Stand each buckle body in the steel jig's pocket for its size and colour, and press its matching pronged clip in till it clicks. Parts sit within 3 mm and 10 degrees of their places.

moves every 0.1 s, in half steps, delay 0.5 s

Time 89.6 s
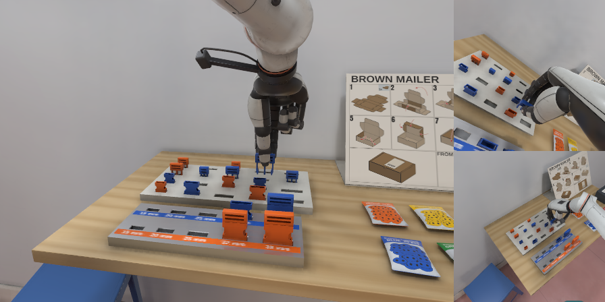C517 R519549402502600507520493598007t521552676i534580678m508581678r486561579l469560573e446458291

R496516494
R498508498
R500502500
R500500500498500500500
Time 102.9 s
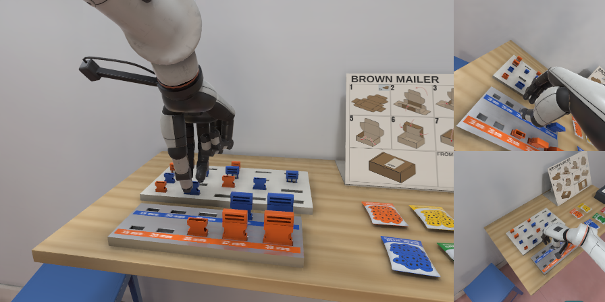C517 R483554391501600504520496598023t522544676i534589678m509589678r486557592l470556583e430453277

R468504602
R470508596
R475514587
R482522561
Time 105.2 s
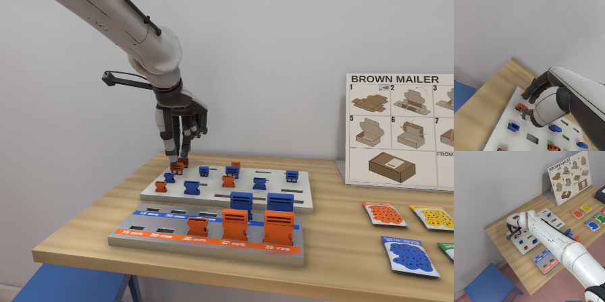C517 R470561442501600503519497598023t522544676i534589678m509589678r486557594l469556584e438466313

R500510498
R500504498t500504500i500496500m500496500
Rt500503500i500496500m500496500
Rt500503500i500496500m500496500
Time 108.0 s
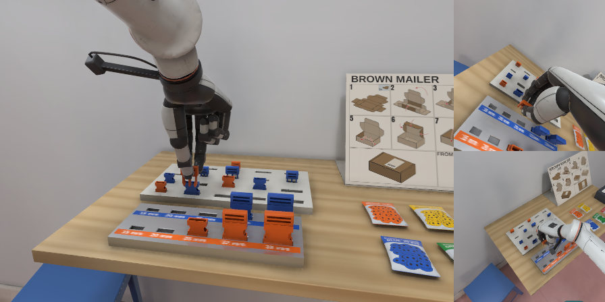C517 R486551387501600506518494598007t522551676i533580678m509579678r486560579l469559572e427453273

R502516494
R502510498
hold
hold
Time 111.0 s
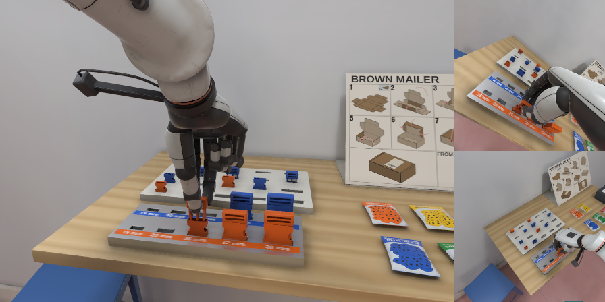C517 R490558370501600505518495598007t522551676i533580678m509579678r485561580l469559572e422453267

R498508500t501519494i499491497m499490495r500500501l501500501
R498516500t503529489i498487494m499486492
R500518498m499485492r500501500l501500500
R502514498t503530489i497487495r500501499
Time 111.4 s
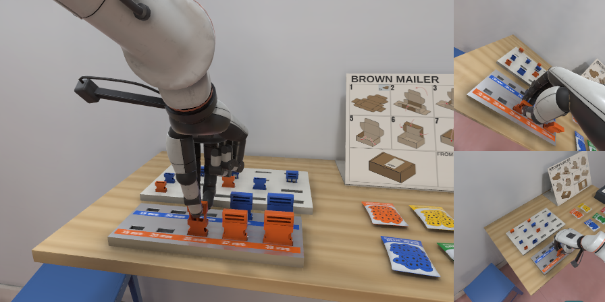C517 R490559369501600504518495598007t522551676i533580678m509579678r485561580l469559572e423453267

R500516500l500500499
R498516500
R498522498500500500500
R500526498
R500526498t503530488i497486494m499486493
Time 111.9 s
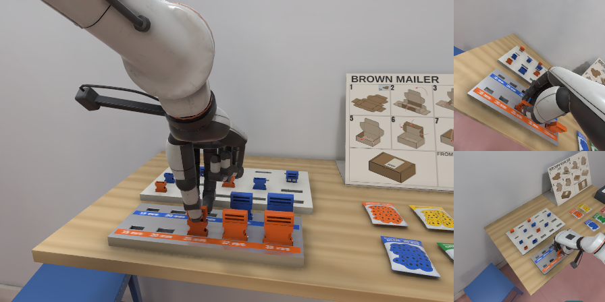C517 R490562369501600504518496598005t522552676i534579677m508578677r486561580l469559573e424453269

hold
hold
R500514498t502515495i499492498m500493497
R500506498t500499500i500499500m500499500
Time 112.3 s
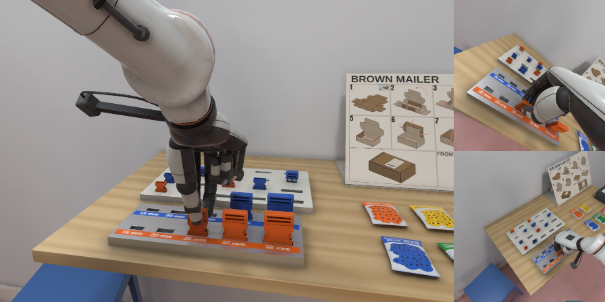C517 R490563370501600505518495598005t522552676i533579678m508578677r486561580l468559572e424453269

R500502498t500499500i500501500m500501500
R498500498t500499500m500501500
R498498500t500499500i500502500m500502500
R500496500t500498500i500503500m500502500
R500484500t500494500i500507500m500508500r500497504l501498504
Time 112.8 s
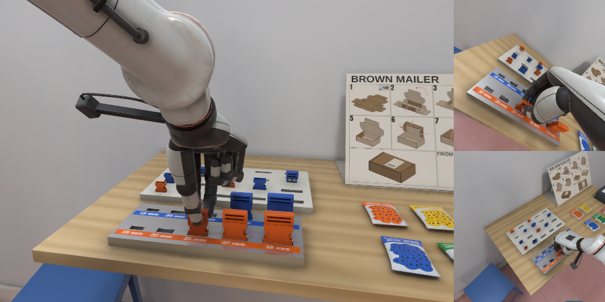C517 R490563369501600505518495598006t522552676i533580678m508579677r486561580l468559572e424453269

R500470500r500496505
R498452508t500497500i501504500m501505500r500498509l501497508
R497446522r500499507l500499505
R491456546r500499505l500500504
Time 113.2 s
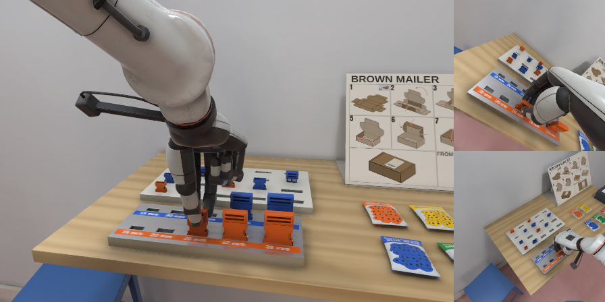C517 R490563369501600505518495598011t521549676i533582678m508581678r486561580l468559572e424453269

R488476569r500500503l501500502
R485496587r500500503l501500502
R482510595500502500500r500500503l501500502
R480520597500502500500l501500502
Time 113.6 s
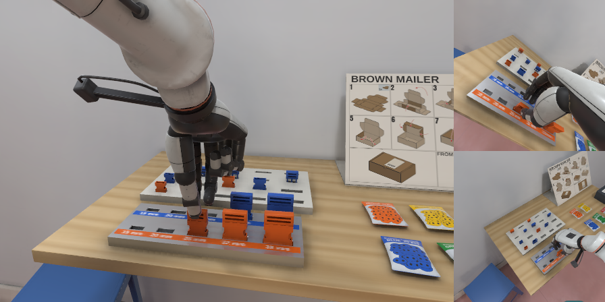C517 R489555371501600505518495598023t521544676i533588678m509588678r486558587l469556579e422453267

R480522593
R483526587l500499501
R485528577
R489528553
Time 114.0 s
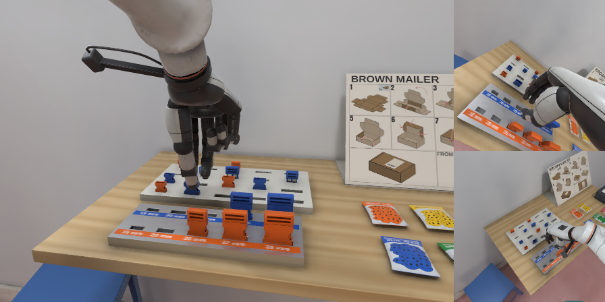C517 R487552386501600503518496598023t521544676i534589678m509588678r486557592l469556582e429453275

R494524530
R497516512
R500508502
hold
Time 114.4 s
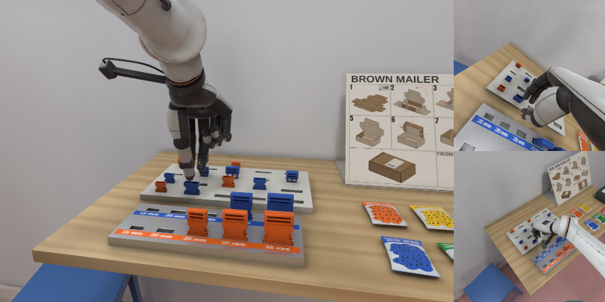C517 R484557406500600502519498598023t521544676i534589678m509588678r486557594l470555584e436456290

R500500498
hold
hold
R500508498
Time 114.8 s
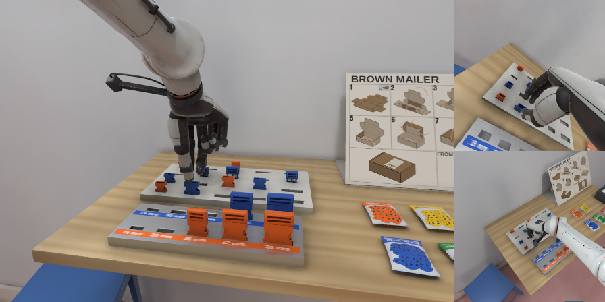C517 R482562412501600503519497598023t521545676i534589678m509588678r486557594l469555584e437457294

R500516496
R500522496
R500520498t500502500i500498500m500498500
R500516498t500504500i500496500m500496500
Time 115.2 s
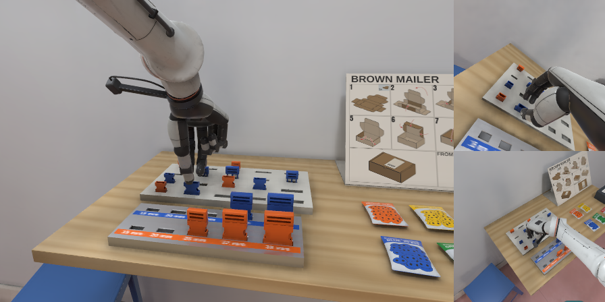C517 R483562412501600504519496598023t521545676i534589678m509588678r486557594l469555584e437457294

R500508500t500504500m500496500
Rt500504500i500496500m500495500
Rt500504500i500496500m500495500
R498498498i500496500m500495500
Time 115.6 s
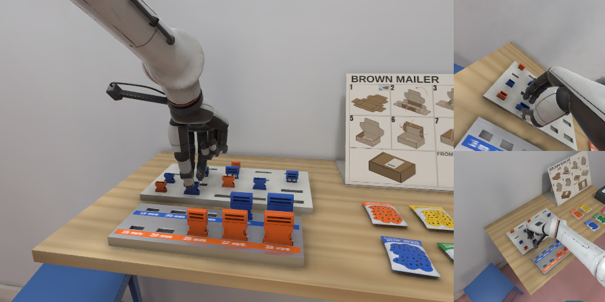C517 R483566412501600503519496598023t521545676i534589678m509588678r486557594l469555584e438458295

Rt500504500i500496500m500495500
Rt500499500i500496500m500501500
Rt500503499i499500500m500499499
Rt500508497i499499499m500497498r500501498l501501498
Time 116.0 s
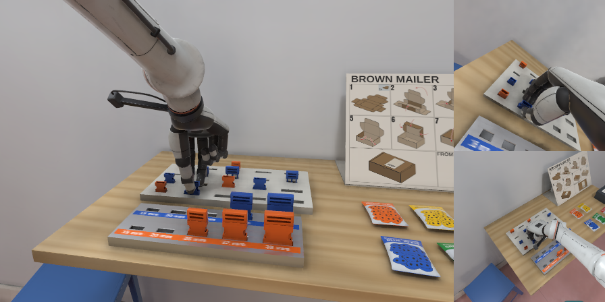C517 R483568412501600504519496598012t522549676i534584678m509583678r486557594l469555584e438458296

Rt501513496i499497498m499494497r500500496l501501496
R500498498t501513496i499495498m499494497r500500496
R500488498t501511497r500500496l501501496
R500476496m500494498r500500496l501501497
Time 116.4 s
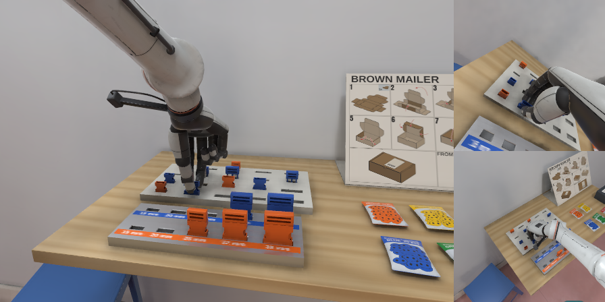C517 R483568412501600504519496598010t521549677i534580678m509580678r486557594l469555584e438458295

R505464488r500501496l501501497
R512458475r500501496l500501497
R521466449502500500500
R528480428r500501496l500501497
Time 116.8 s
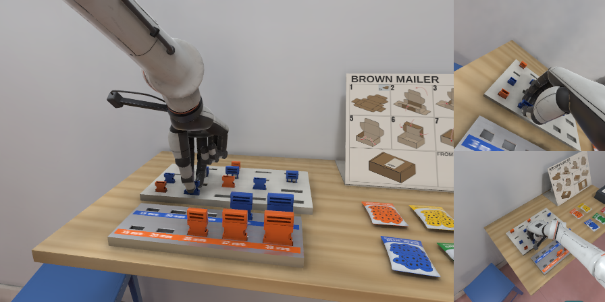C517 R482568412501600504519496598007t521552676i533581678m509580677r486557590l470556580e438458295

R533496418504500500500
R533504422r499501497l500501497
R526510435500500500500
R519512453r499502498
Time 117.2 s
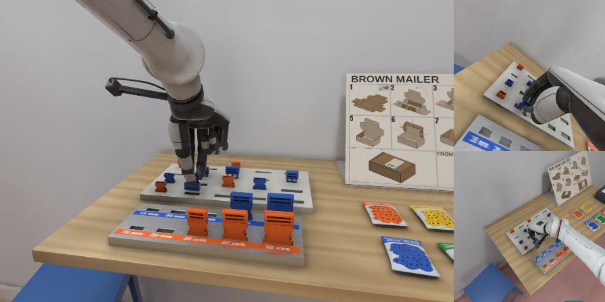C517 R484560408501600504519496598007t521552676i533581678m509579678r486558585l470558576e436456289

R512516471498500500500
R507514484
R502512494
R500508498
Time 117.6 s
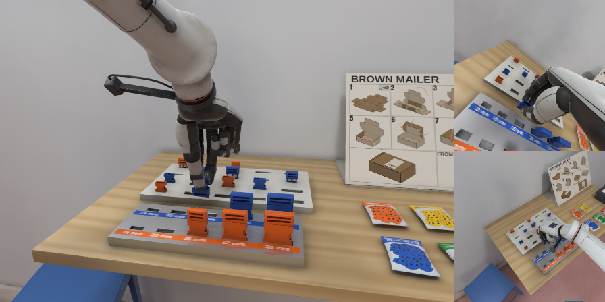C517 R491559392501600508519492598007t521552676i533581678m509579678r486559581l469559573e432454279

hold
R498500498
hold
hold
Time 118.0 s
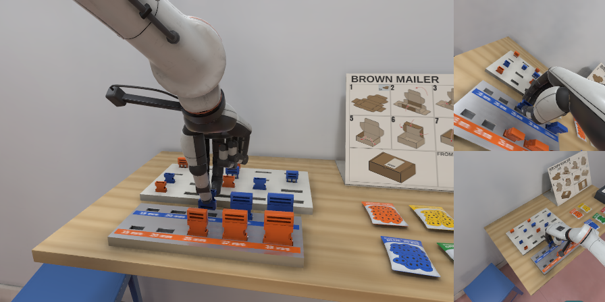C517 R493562387501600507519493598007t521552676i533581678m509579678r485560580l469559572e433454279

hold
R500500500
R498504500500498500500
R498506498500496500500
R500506498
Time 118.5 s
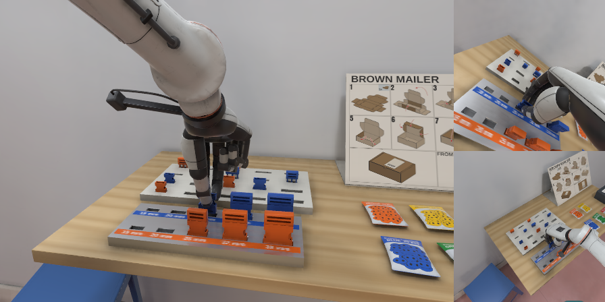C517 R493563386501600507519493598007t521552676i533581678m509579678r485560580l469559572e433454279

R500506498
R500508498
R498510498
R498510498
R498508498
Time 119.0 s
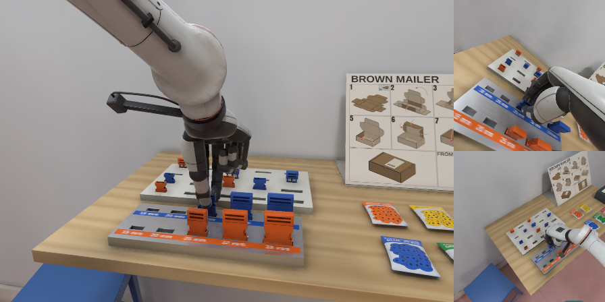C517 R493565386501600507517493598007t521552676i533581678m509579678r485560580l469559572e433454280

R500504498
R500502498
hold
hold
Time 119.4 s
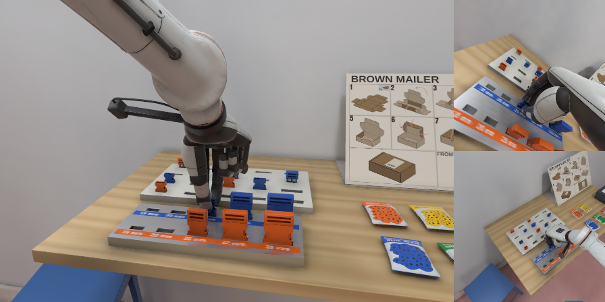C517 R493567386501600507517493598007t521552676i533581678m509579678r485560580l469559572e434454280

R500498498t500505499i500498500m500497499
Rt500499500i500499500m500499500
R500498498i500501500m500501500
Rt500499500i500502500m500502500
R498498498t500499500i500503500m500503500
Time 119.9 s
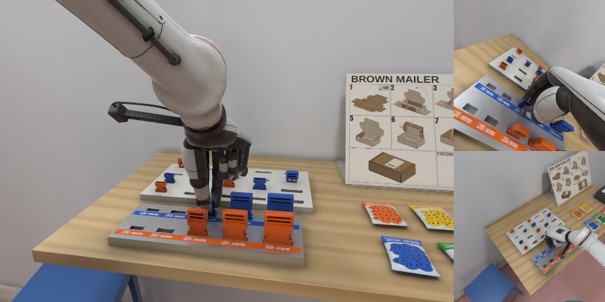C517 R493567386501600507517493598007t521552676i533581678m509579678r485560580l469559572e434454281

R498494500t500498500i500503500m500503500
R500480500t500495500i500505500m500507500r500500504l501498504
R500466502r500498505l500498504
R503452514i500503500r501496506l501498508
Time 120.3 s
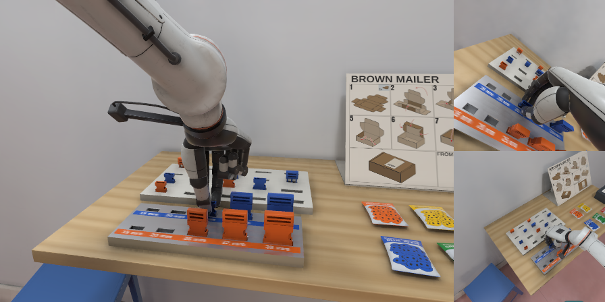C517 R493567386501600507517493598010t521550677i533581678m509581678r485560580l469559572e434454280

R508446533r500498507l501498506
R516456561i500501500r500499506l500500504
R523474586498502500500r500501505l500500502
R524492600r500500503l500500503
